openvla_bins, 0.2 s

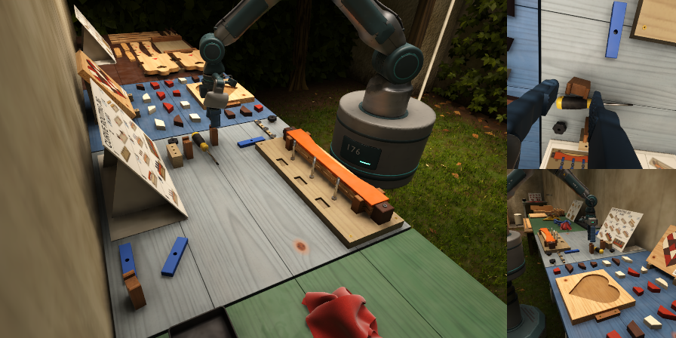R -132 -159 1090, -3 82 58, 32 56 -77, 53. Base. Camera 597, 3 -82 -58

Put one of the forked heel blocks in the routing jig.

127 128 128 129 128 128 151 128 128 128
